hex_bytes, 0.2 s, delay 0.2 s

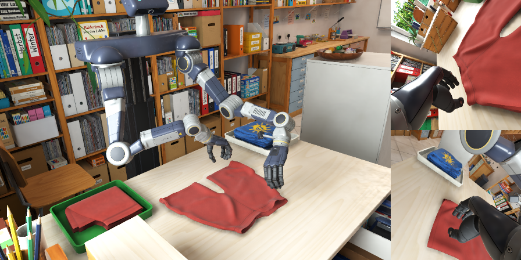R 71 623 1173, 9 99 6, 84 -10 54, 33, tips 15 23 124, 21 71 126, 4 71 125, -13 71 121, -28 74 109. L 276 633 970, 19 95 -24, 70 4 72, 33, tips 15 -23 124, 21 -71 125, 4 -71 125, -13 -71 121, -27 -73 110. Base. Camera 717, -2 38 92, 100 5 0

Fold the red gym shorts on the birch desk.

85099E8928607FE798A848008008008008008008008008008008008008008008008008398717DE7E3811A78800800800800800800800800800800800800800800800800800800
